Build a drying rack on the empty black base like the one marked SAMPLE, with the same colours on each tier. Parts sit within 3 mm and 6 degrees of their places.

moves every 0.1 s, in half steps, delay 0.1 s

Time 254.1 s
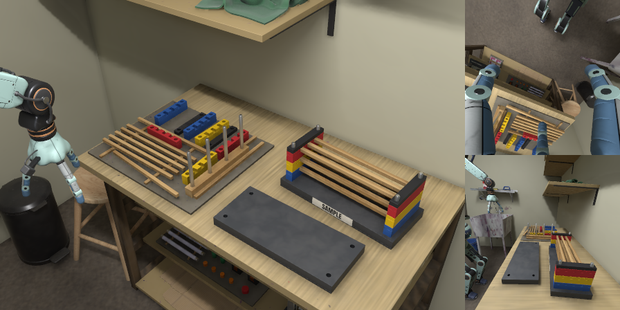C538 R391688479500600500425500566142t500418647i571541647m429541647e354580414

hold
B503500500
B510500500
B520500500
B530501500
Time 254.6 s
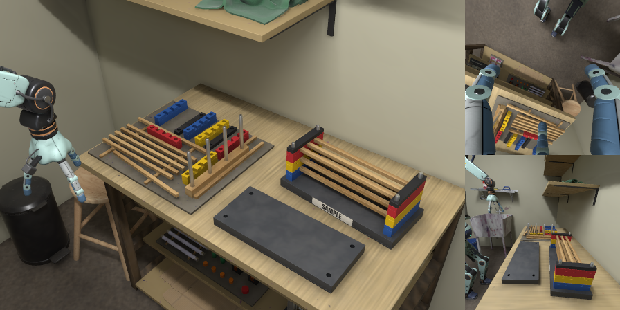C538 R393687482501600501425500566142t500418647i571541647m429541647e356580417

B540501500
B548501500
B554501500
B561501500
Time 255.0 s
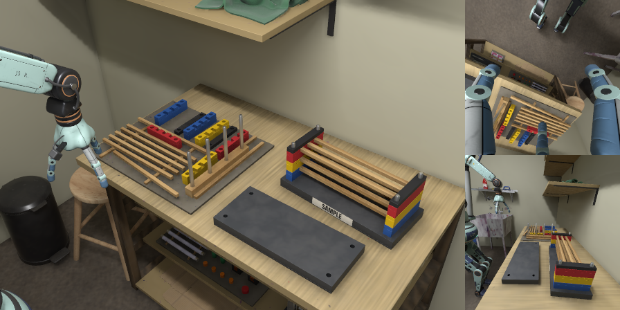C538 R408687499501600501425500566142t500418647i571541647m429541647e369580432

B565501500
B568501500
B568501500
B568501500
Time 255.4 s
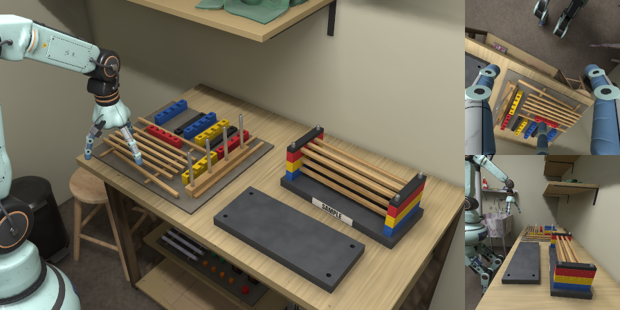C538 R426688519500600500425500566142t500418647i571541647m429541647e388580454

B567501500
B564502500
B559502500
B552501500
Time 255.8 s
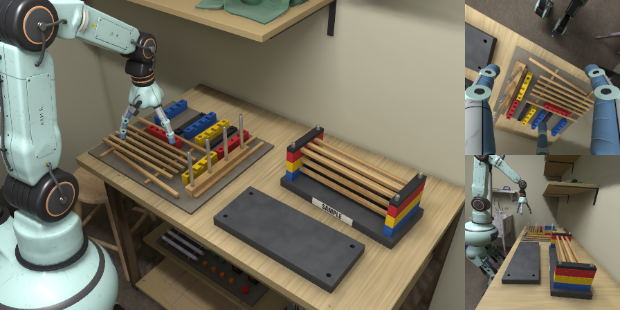C538 R446688543500600500425500566142t500418647i571541647m429541647e406580475

B544500500
B535500500
B527501500
B517501500
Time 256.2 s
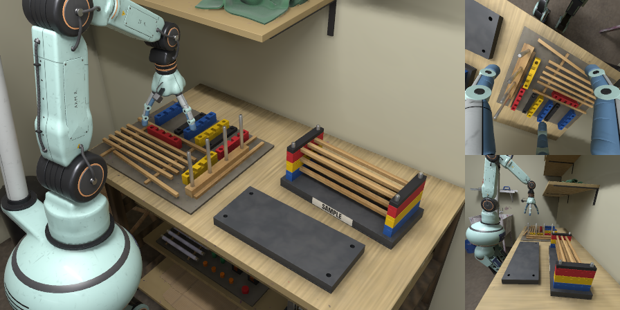C538 R455688553500600500425500566142t500418647i571541647m429541647e417580487

hold
hold
hold
hold
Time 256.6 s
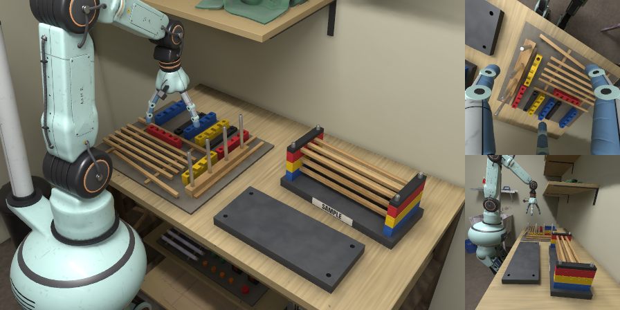C538 R455687553501600500425500566142t500418647i571541647m429541647e418580488

hold
hold
hold
hold
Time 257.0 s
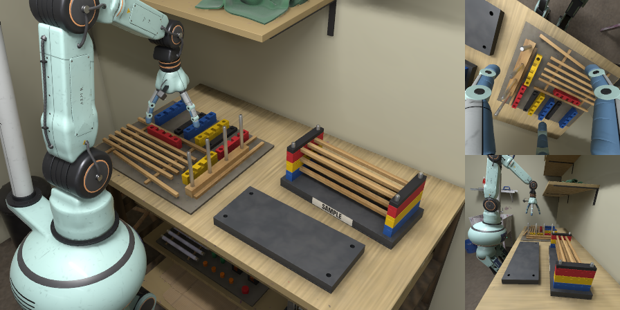C538 R455688554500600500425500566142t500418647i571541647m429541647e418580488

R506510487500510500500t500511500i491495500m509495500
R514522470500522500500t500512500i490494500m510494500
R520538451500536500500t500511500i490495500m510495500
R525548442500544500500t500507499i491495499m509495499
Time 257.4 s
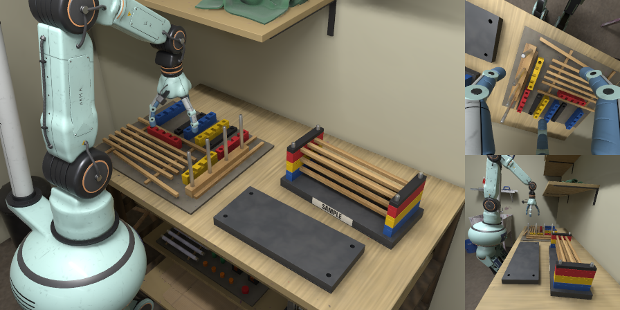C538 R458692548500600500436500577125t500430647i561535647m439535647e418580488

R527546440498548500500t500506500i491495500m509495500
R524536449498544500500t500505500i491494500m509494500
R516528464500534500500t500506500i490494500m510494500
R509520477500522500500t500507500i490494500m510494500
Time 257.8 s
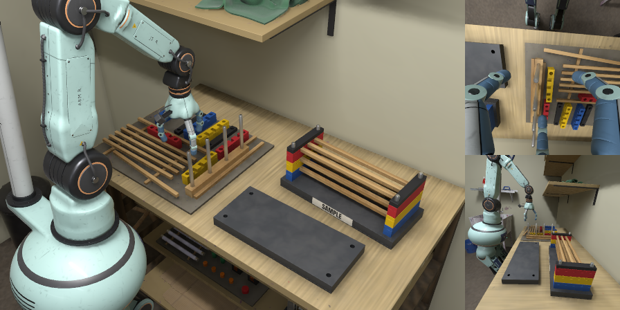C538 R463701537500600500463500593104t500437647i550529647m450529647e419580488

R504510487498512500500t500508500i490494500m510494500
Rt500508500i490494500m510494500
R500500500500500498500t500508500i490494500m510494500
R500500500t500508500i489494500m511494500
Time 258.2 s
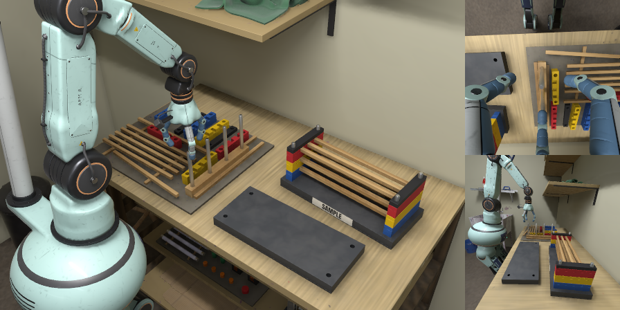C538 R463702535500600500468500595079t500447647i539522647m461522647e420581488

Rt500508500i489494500m511494500
Rt500511500i489494500m511494500
Rt500512500i495497500m505497500
R500510500t500512500i495497500m505497500
